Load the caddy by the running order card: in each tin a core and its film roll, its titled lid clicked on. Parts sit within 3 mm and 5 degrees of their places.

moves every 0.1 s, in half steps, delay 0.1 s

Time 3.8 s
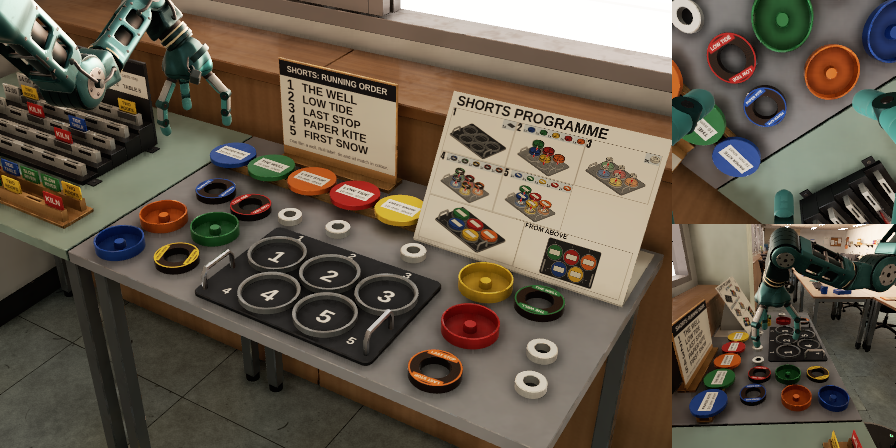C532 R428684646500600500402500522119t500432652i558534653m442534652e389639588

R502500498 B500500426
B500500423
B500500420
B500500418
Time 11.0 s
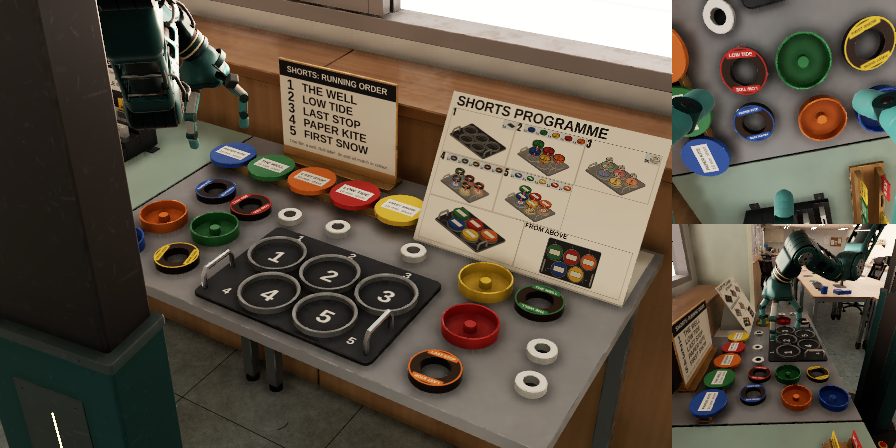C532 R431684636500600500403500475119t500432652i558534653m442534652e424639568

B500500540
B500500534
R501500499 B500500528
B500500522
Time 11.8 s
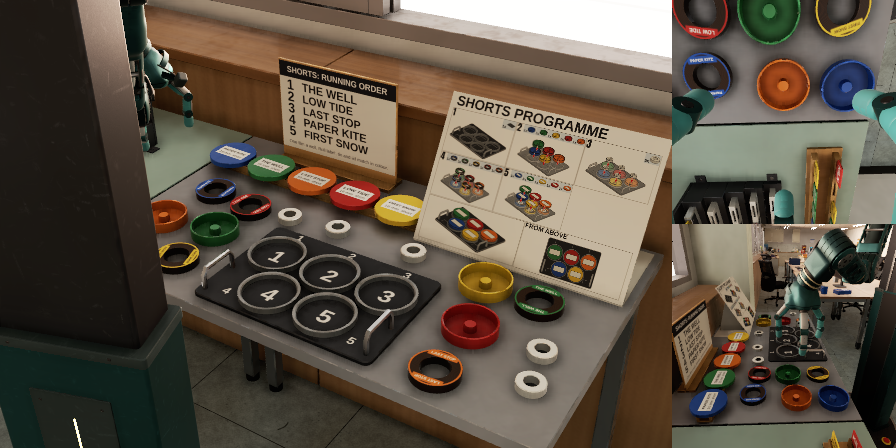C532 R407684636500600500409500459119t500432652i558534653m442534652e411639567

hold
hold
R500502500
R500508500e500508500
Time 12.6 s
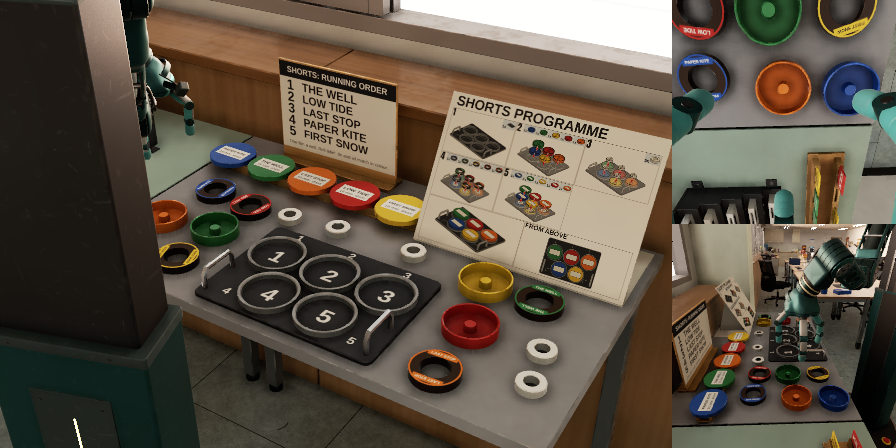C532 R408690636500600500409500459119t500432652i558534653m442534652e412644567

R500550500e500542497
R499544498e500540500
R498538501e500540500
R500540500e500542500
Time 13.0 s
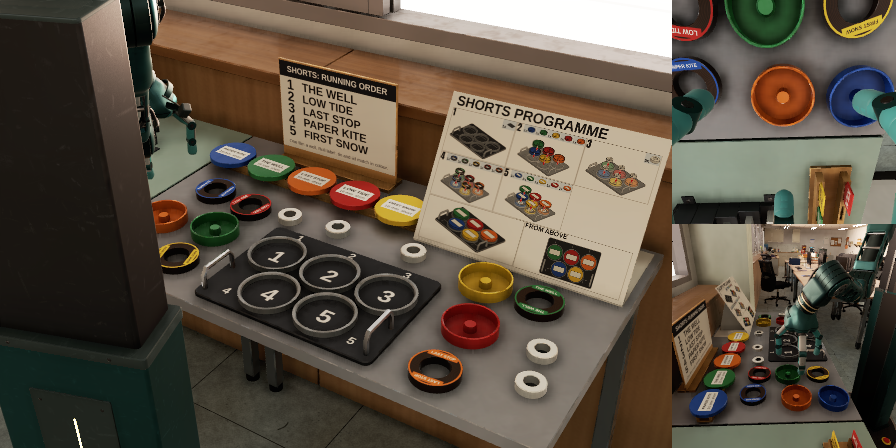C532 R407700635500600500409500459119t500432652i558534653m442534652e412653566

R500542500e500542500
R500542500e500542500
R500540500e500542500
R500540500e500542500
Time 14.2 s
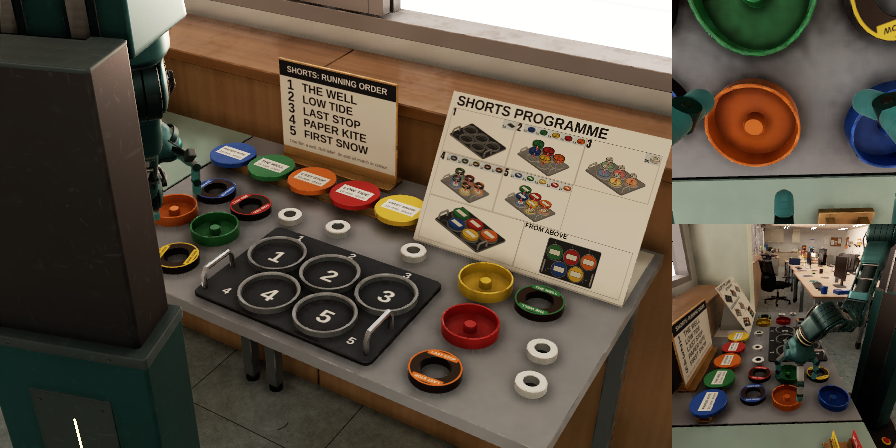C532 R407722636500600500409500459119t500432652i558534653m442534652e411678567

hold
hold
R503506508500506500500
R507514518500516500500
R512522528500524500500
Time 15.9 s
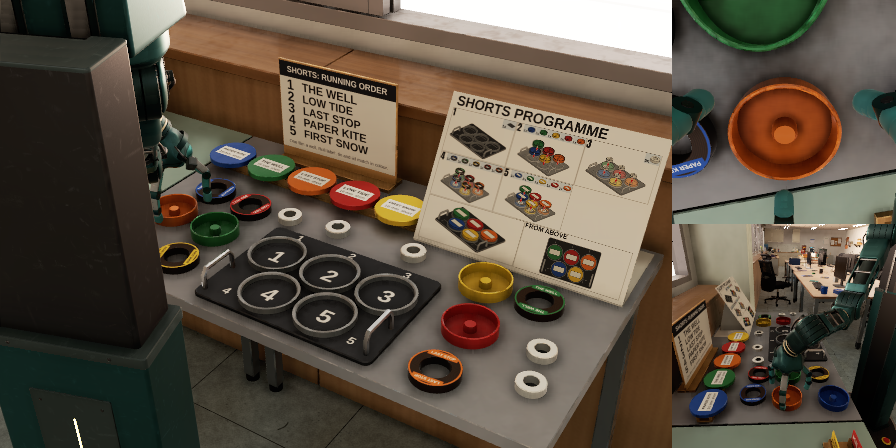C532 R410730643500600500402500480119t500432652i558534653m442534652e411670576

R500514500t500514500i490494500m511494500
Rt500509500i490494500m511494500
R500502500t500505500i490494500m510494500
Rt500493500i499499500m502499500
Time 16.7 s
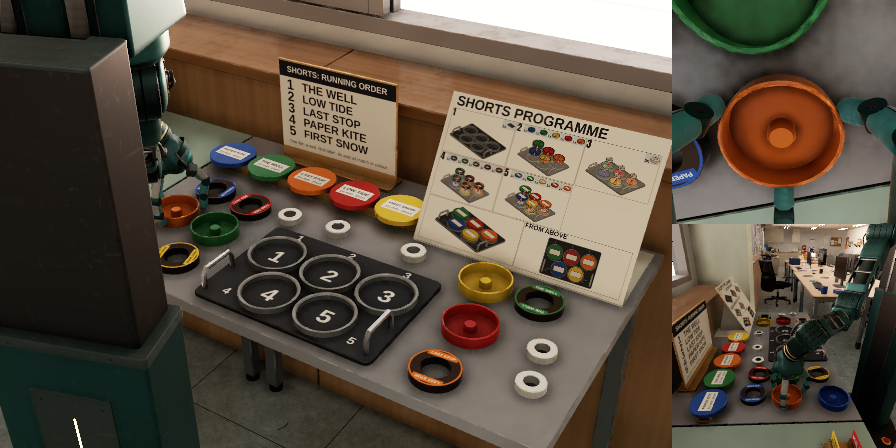C532 R410733643500600500402500480094t500441653i546527653m454527652e411670576

R500486500t500513500
R500470500
R503456498t500512499
R508448494500502500500
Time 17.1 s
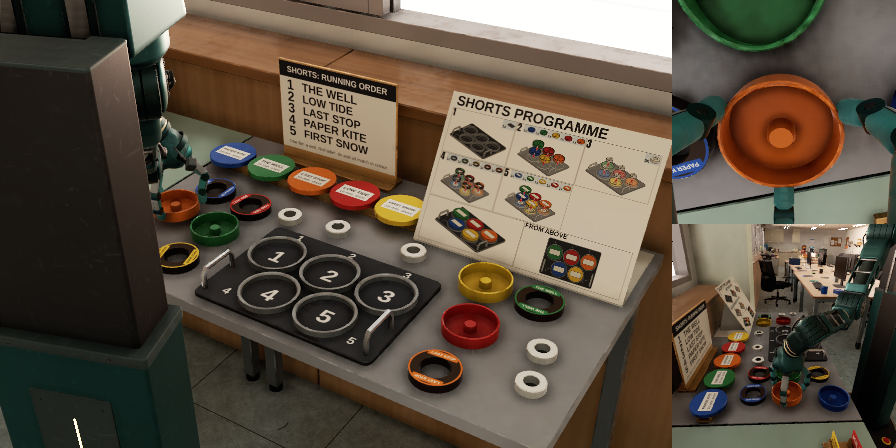C532 R410728643500600500402500480093t500442653i546526653m455526653e411670576

R523458484
R539472472500502500500
R558486457500502500500
R572492445500504500500
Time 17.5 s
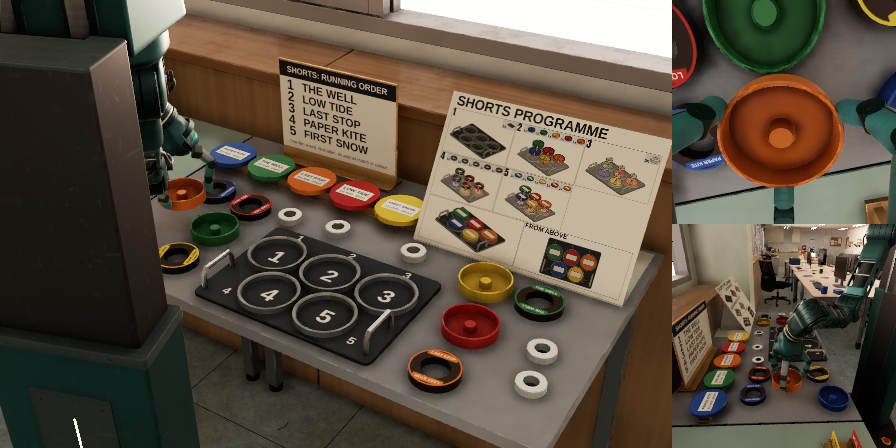C532 R416720638500600501402500482093t500442652i546526653m455526653e414673573

R586494434
R595492430500504500500
R598494427500504500500
R599496426497506500500
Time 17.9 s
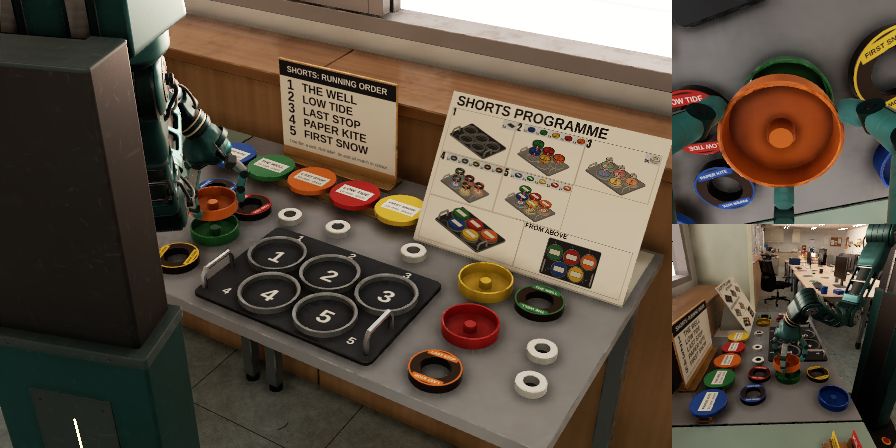C532 R435719624499600501401500484093t500442652i546526653m455526653e423684561

R598496427
R597498426499504498500
R597500426499504498500
R598500427499506498500
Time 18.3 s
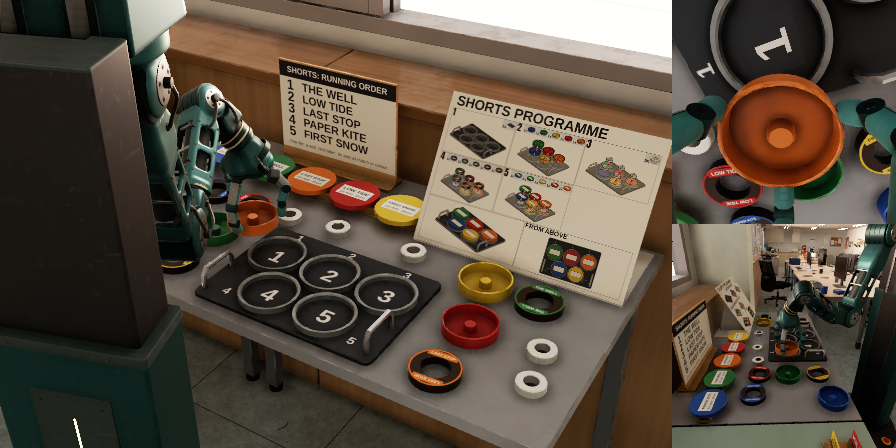C532 R457718608499600501401499488093t500442652i546526653m455526653e431690549

R598500427
R598502427499504498500
R598504427499506498500
R598504427
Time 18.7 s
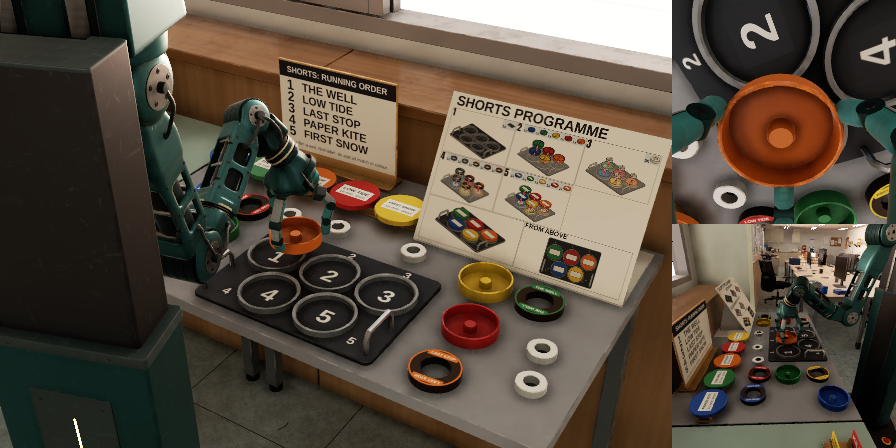C532 R478718592499600500400499491093t500442652i546526653m455526653e437693539

R598506427502504499500
R595508427502506499500
R594508428499506498500
R589506435499504498500
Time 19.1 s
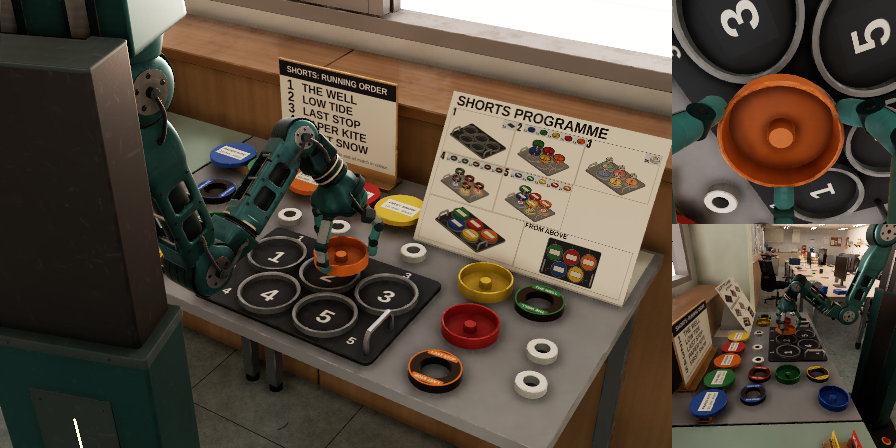C532 R499720576499600501400499495093t500442652i546526653m455526653e442694533

R574506446499504498500
R559506455
R542502469
R525500483500502497500
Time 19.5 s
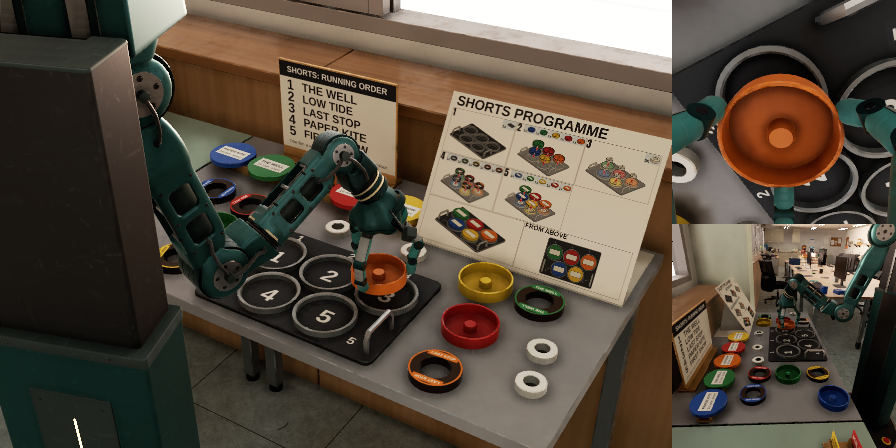C532 R514721564499600500400499497093t500442652i546526653m455526653e448693531

R509500493
R503500498
hold
hold
R498516507
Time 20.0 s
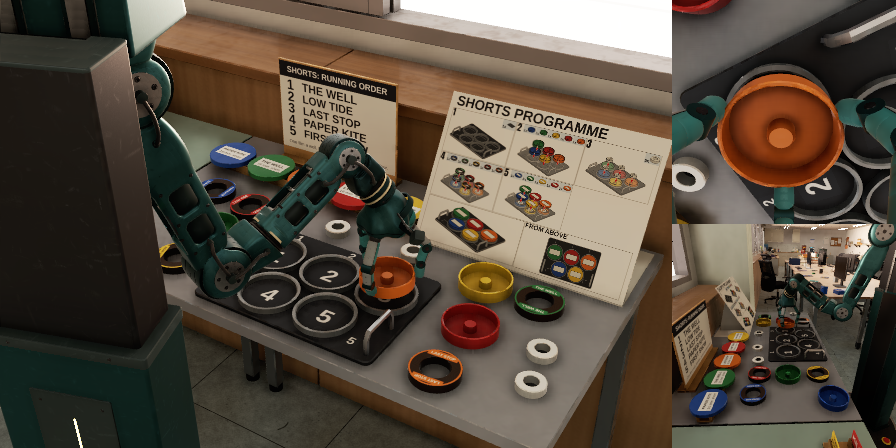C532 R517721563500600500400500498093t500442652i546526653m455526653e449692530

R497530512
R496530508
R498524501
R500522500
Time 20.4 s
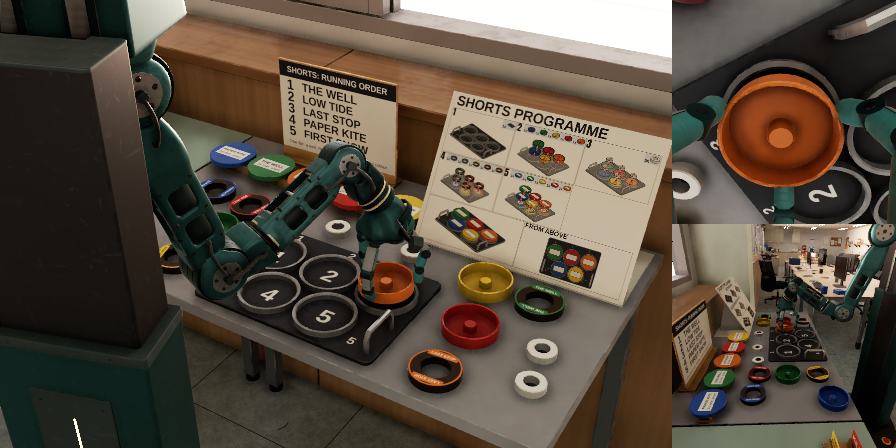C532 R516726564500600500400500498093t500442652i546526653m455526653e448693530

R502520499
R500512500
hold
hold
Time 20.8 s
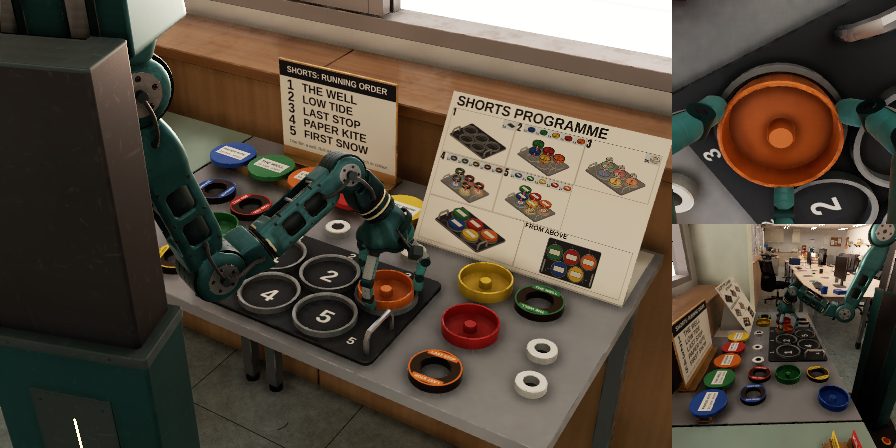C532 R516730564500600500400500498092t500442652i546526652m454526653e447693529

Rt500506500i492496499m509495499
R500500500t500499500i499500500m500500501
R500498500500500500500i501500500m499500500
Rt500498500i501501500m499501500
Rt500498500i502501500m499501500
Rt500497500i502501500m498501500
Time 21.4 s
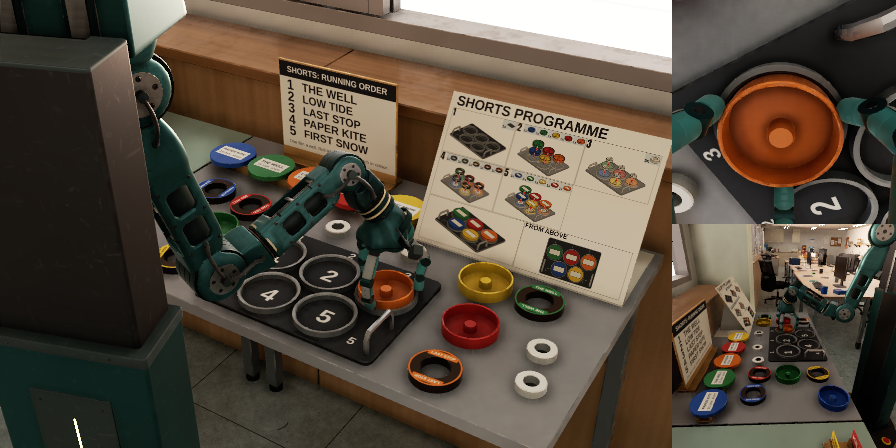C532 R516729564500600500400500498096t500440652i547527652m453527653e447693529

Rt500495500i507504500m493504500
Rt500498500
hold
Rt500501500
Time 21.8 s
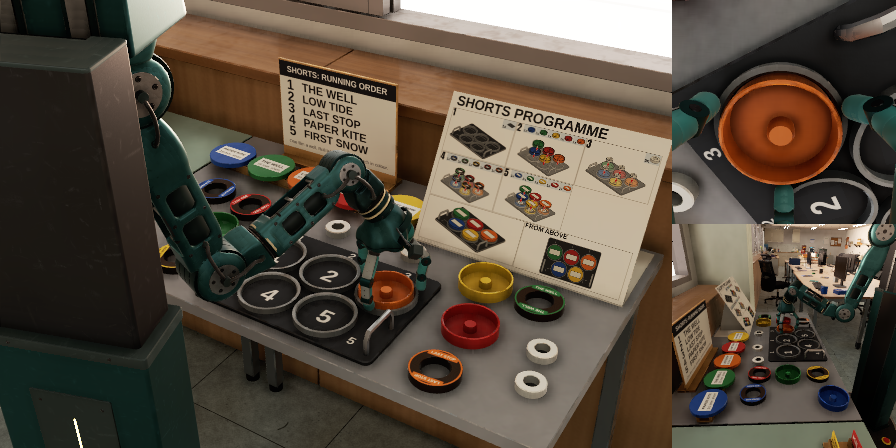C532 R516729564500600500400500498107t500436652i552530653m448530653e447693529

R500494500t500501500
R500480500
R501468502
R504462502
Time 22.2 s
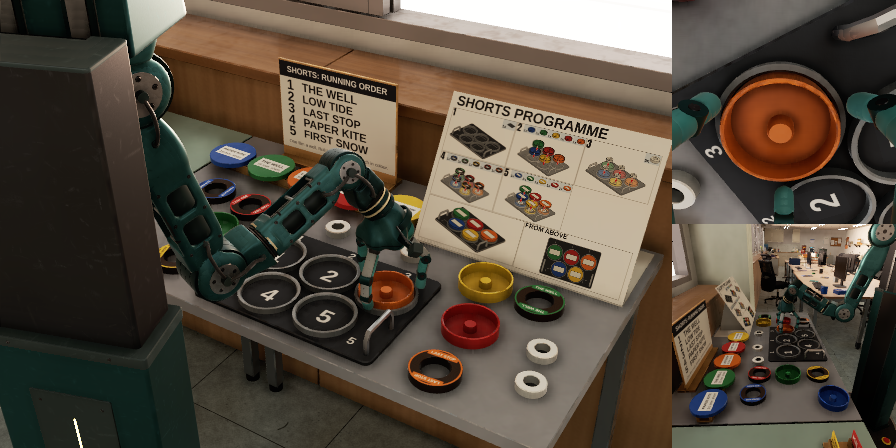C532 R516727564500600500400500498109t500437652i554531652m446531653e447693529

R514468502t500499500i501501500m499501500
R531480503
R552490507
R572492514
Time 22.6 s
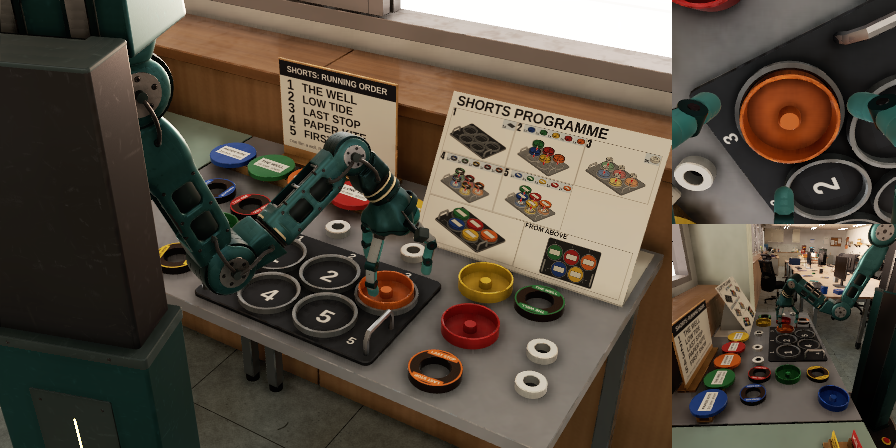C532 R520721565500600500400500498110t500437652i555532652m445532653e452691532

R589492516
R602494516
R608502516
R603514517
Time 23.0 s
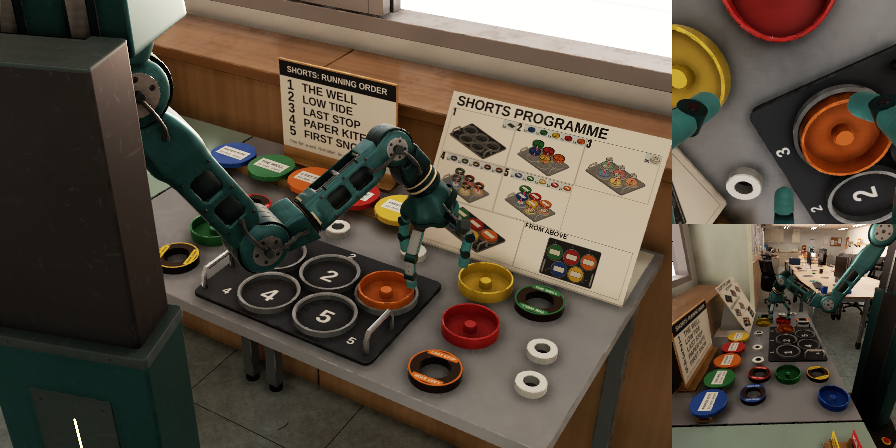C532 R538720568499600500400499498111t500436652i555532652m445532653e466684538

R591522515
R574528513
R553526509
R533520507
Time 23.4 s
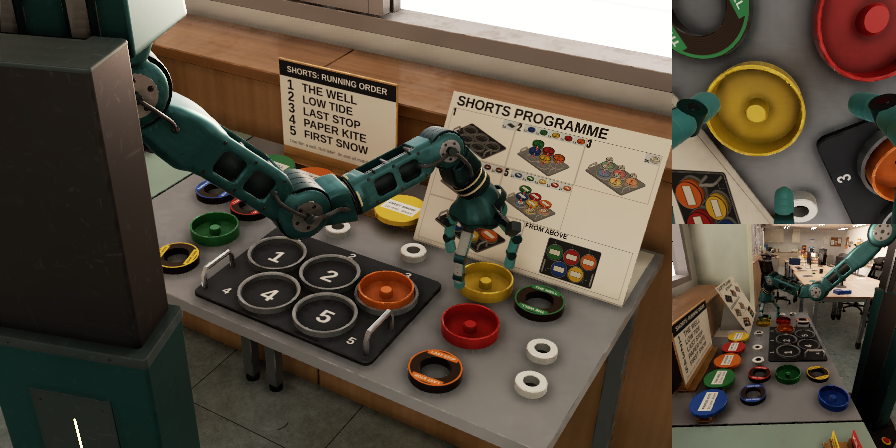C532 R558724571499600500400499498111t500436652i555532652m445532653e482672542

R518512503
R507506502
hold
R500500500
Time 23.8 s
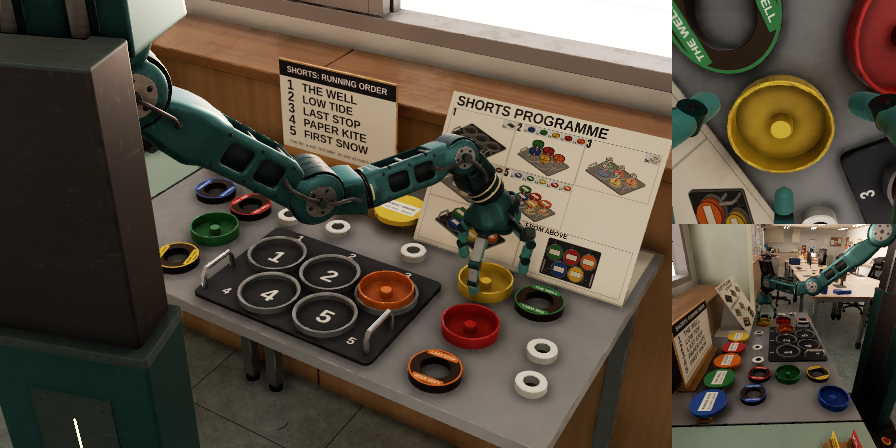C532 R563727572500600500400500498111t500436652i555532652m445532653e486668544

hold
R500506503
R501520507500498500500
R501526507t500506500i496497500m503498500
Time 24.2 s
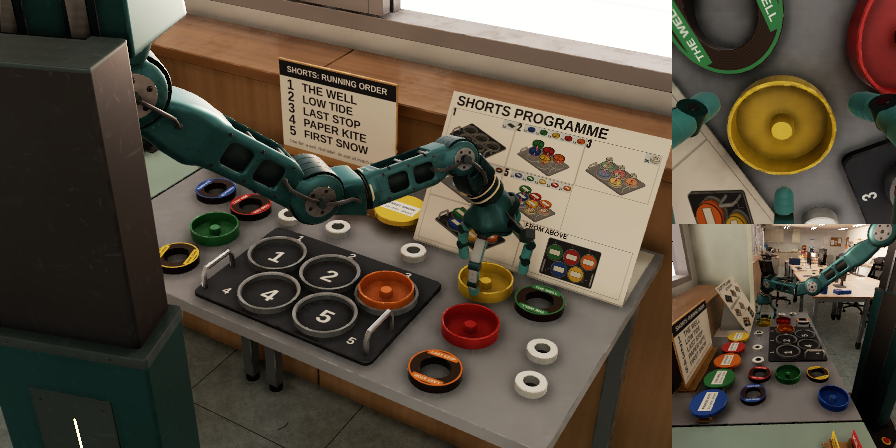C532 R563728572500600500400500498111t500436652i555532652m445532653e486668544

R501522504t500511500i491495500m508495500
R498514501t500512500i490494500m509495500
Ri490495500m510494500
Rt500493500i499500500m500500499
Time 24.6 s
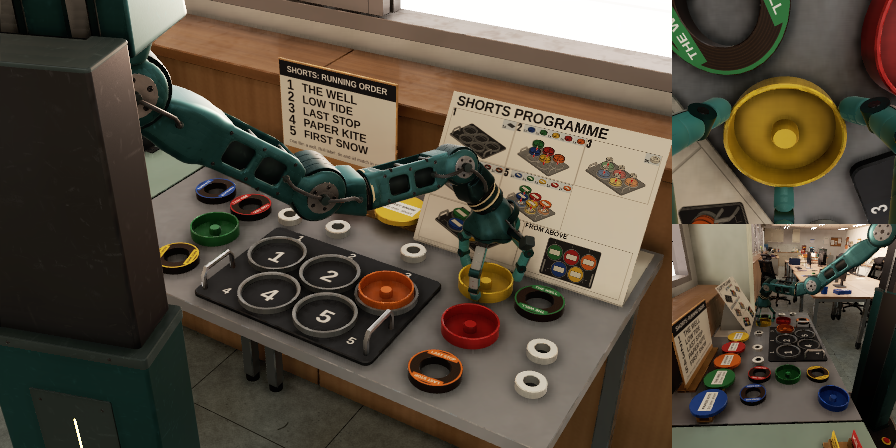C532 R563732573500600500400500497095t500446652i548528652m451528653e486667544

Rt500497500i494497500m506497500
R500502500t500504500i489493499m511494499
Rt500510500i484491499m516491499
Rt500508500
R500494500
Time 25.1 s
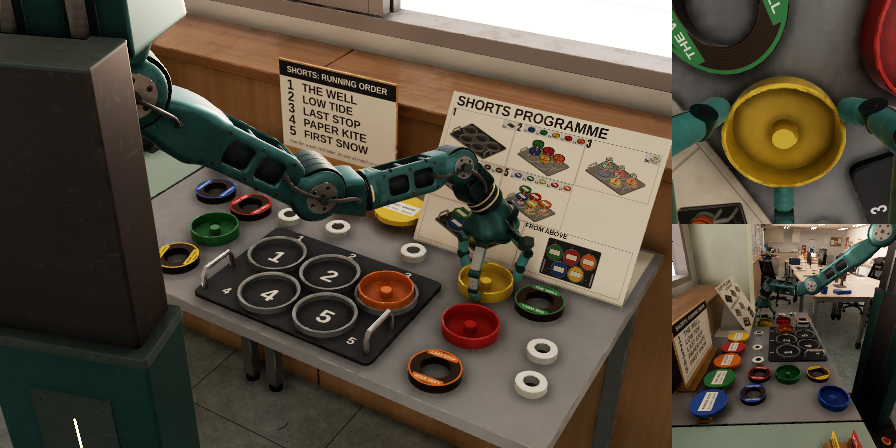C532 R563732573500600500400500497094t500445653i547527652m452528652e486667544

R500480500
R497464500
R496450498i485492498
R486452496500502500500
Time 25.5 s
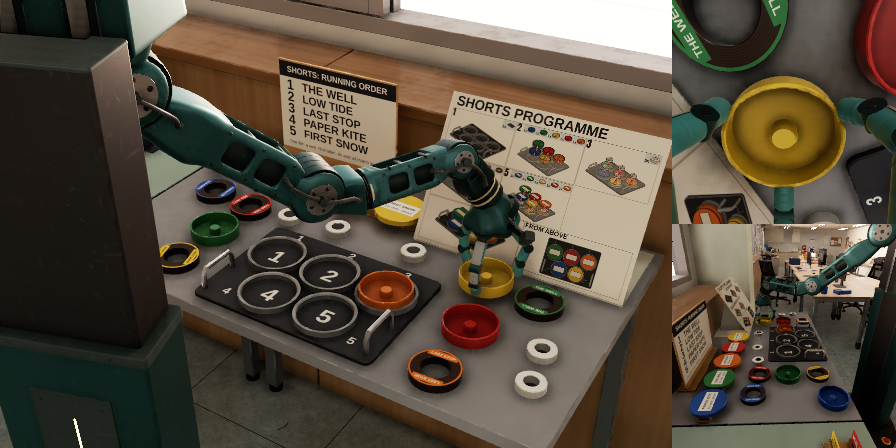C532 R563728573500600500400500497093t500445653i547527653m452528652e486668544

R470468491
R446484484498504501500
R426488477500506500500
R408488471500506500500
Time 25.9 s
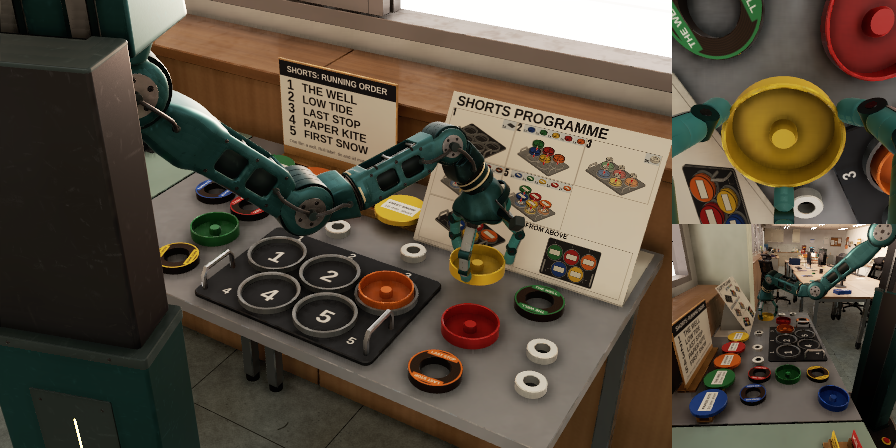C532 R556721571500600500400500499093t500445653i547527653m452528652e480674542

R394490467498506501500
R387490464500508503500
R386490463500508503500m515492499
R387492464500508503500m515492499
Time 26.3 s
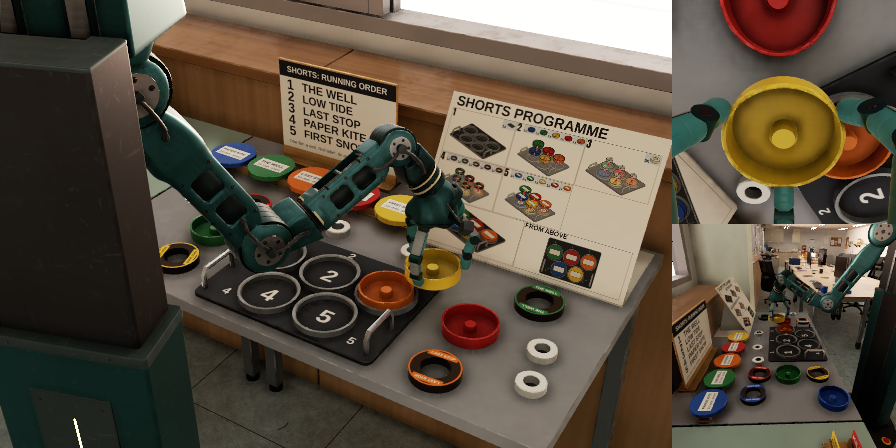C532 R535718564501600500400501504093t500445653i547527653m452528652e463686536

R386498466500508503500m515492499
R387504464498508501500m515492499
R394514467498508501500m515492499
R405518471500506503500m515492499
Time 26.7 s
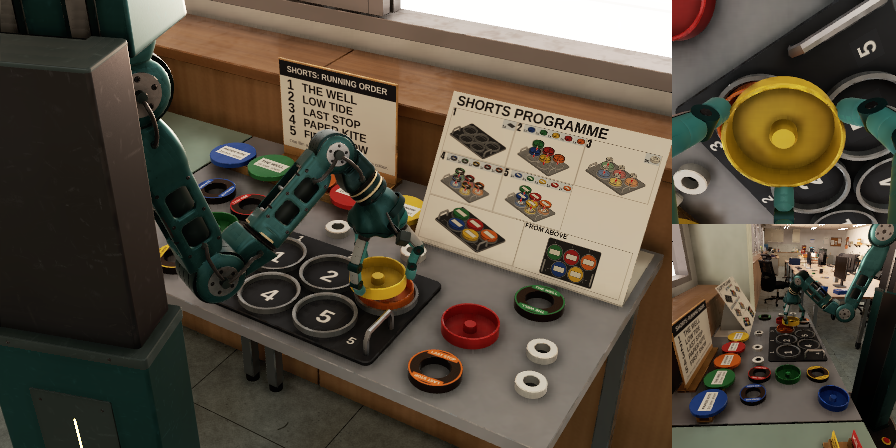C532 R510717556501600501400501510093t500445653i547527653m452528652e444694527

R422518475500506503500i485492499m515492499
R441514481i485493499m515492499
R460510488498502501500m515492499
R478506492498502501500i485492498m515492499
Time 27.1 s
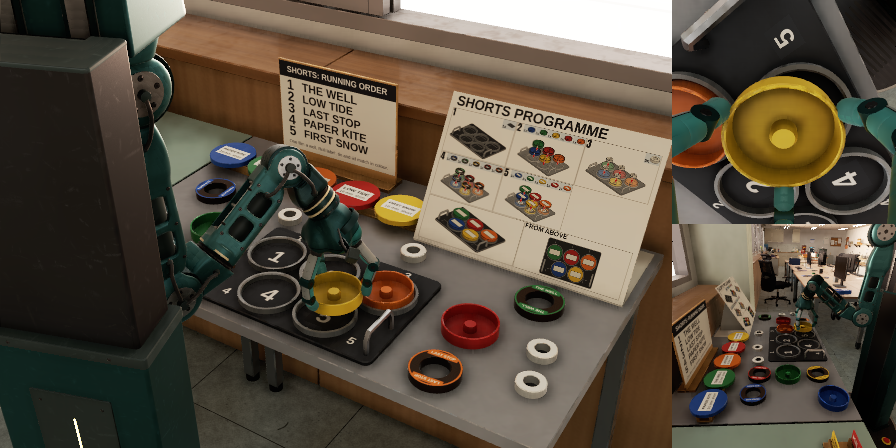C532 R493721551501600500401501514093t500445653i547527653m452528653e430696518

Ri485492498m515493499
Ri485493498m515493499
Ri485493498
R498500501i485493498m515493498
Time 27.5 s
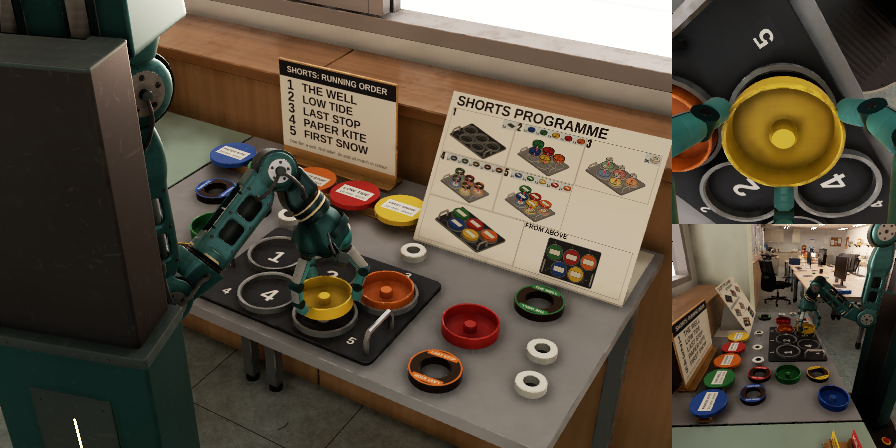C532 R490721550500600500401500515093t500445653i547527653m452528653e428696516

Ri485493499m515493499
R500500500i485493499m515493499
R501508502i485493499m515493499
R500524503501500502500i485493498m515493499
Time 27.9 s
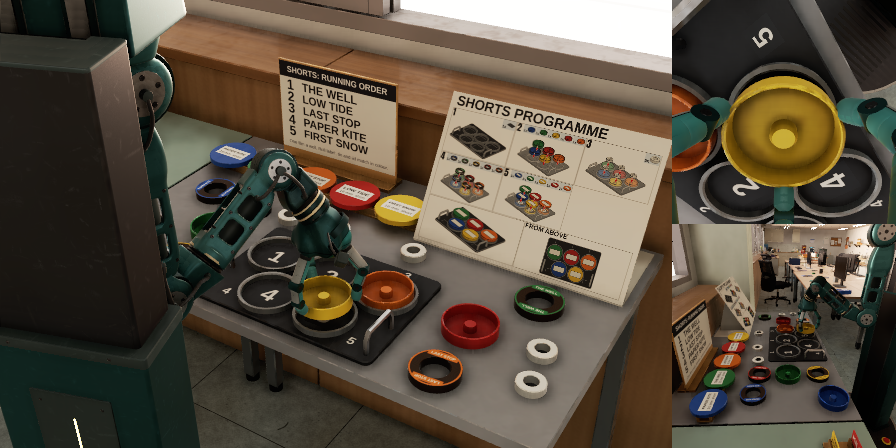C532 R490722550500600500401500515093t500445653i547527653m452528653e428696516

R500532503i485493498m515493499
R500528503i485493498m515493499
R498522501t500503500i491496500m508496500
R500514500t500501500i499500500m501500500
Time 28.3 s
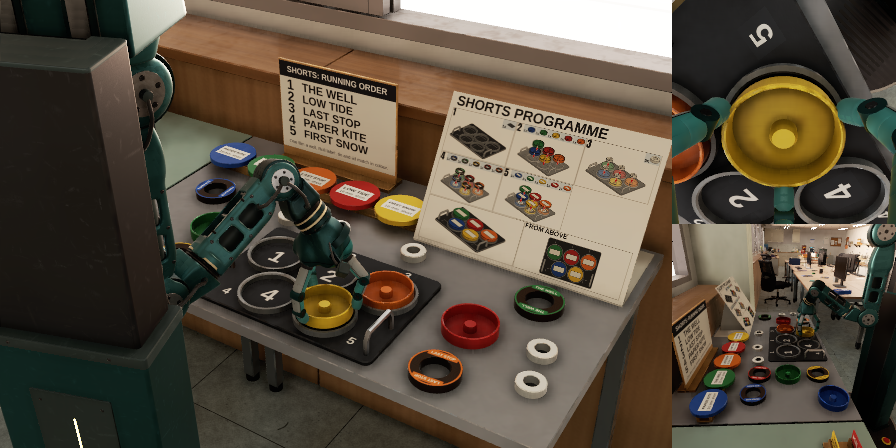C532 R490727551499600500401499515093t500445653i547527653m452528653e426696515

R500508500t500499500i501500500m499500500
Rt500498500i501501500m499501500
Rt500497500i502501500m499501500
R500500500t500497500i502501500m498501500
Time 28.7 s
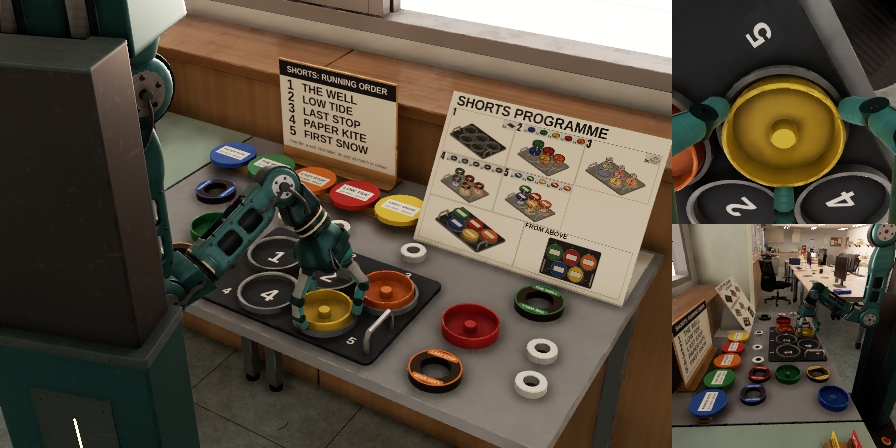C532 R490729551499600500401499515097t500444653i549528653m450529653e425696514

Rt500495500i505503500m496502500
hold
Ri503502500
R500494500
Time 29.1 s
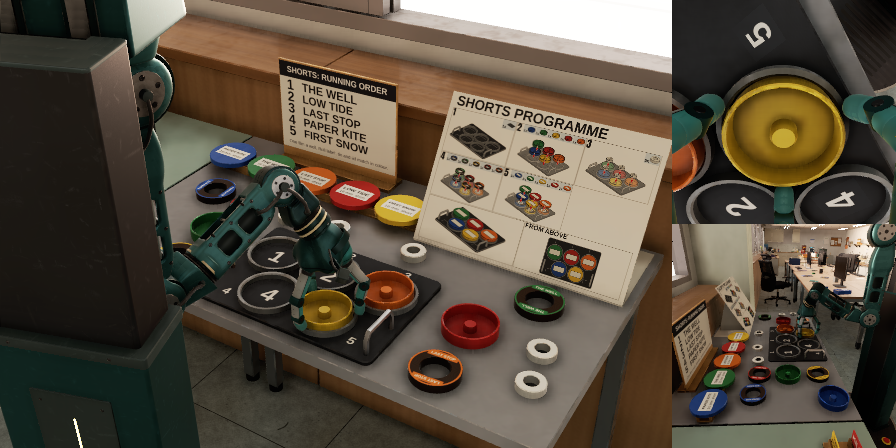C532 R490729551500600500401500515105t500439653i552530653m447530653e425696514

R500480500
R503468500
R504462499
R515466496t500498500i502501500m498501500
